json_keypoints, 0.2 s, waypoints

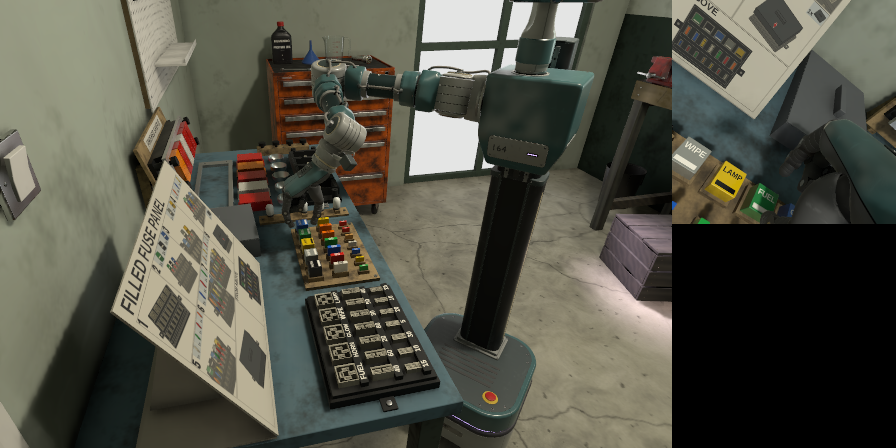R 486 -331 72, 0 1 -100, 76 -65 0, 22, tips 15 21 124, 15 73 125, 6 43 74, -10 40 66, -22 39 59. Camera 1115 226 556, -70 -51 -51, -59 81 0
{"arm": {"points": [486.4, -331.7, 192.3, 470.7, -317.4, 72.4, 502.3, -344.4, 72.3], "thumb": [15.1, 21.4, 123.9], "index": [15.2, 72.7, 125.2], "middle": [6.1, 43.2, 73.8], "ring": [-10.0, 40.1, 66.0], "little": [-21.5, 39.5, 59.2]}}

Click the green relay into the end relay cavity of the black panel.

{"arm": {"points": [486.6, -331.5, 193.5, 470.9, -317.2, 73.6, 502.4, -344.2, 73.5], "thumb": [15.2, 21.2, 123.9], "index": [14.8, 72.3, 125.4], "middle": [6.0, 43.2, 73.9], "ring": [-10.1, 39.8, 65.8], "little": [-21.3, 39.5, 59.2]}}
